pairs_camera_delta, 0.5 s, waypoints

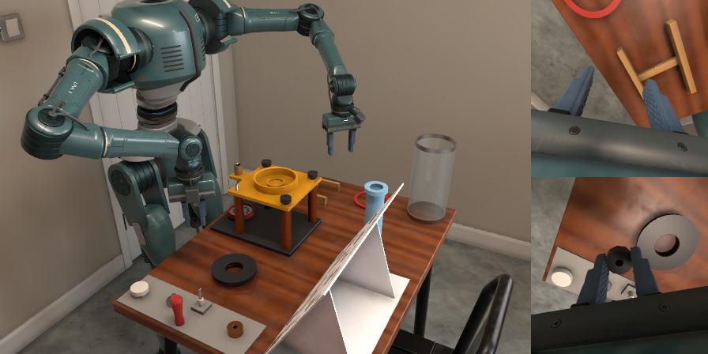R -176 110 1238, 4 88 47, 98 -12 15, 27. L 236 -87 1547, 4 88 48, -96 17 -23, 58. Base. Camera 818, -4 -88 -47

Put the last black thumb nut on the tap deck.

R: position x=+40 y=-60 z=+27 rotation rx=-1.5 ry=-44.2 rz=-23.6 grip=-11 | L: position x=+0 y=+0 z=+0 | base forward=+0 left=+0 turn_left=+0.0
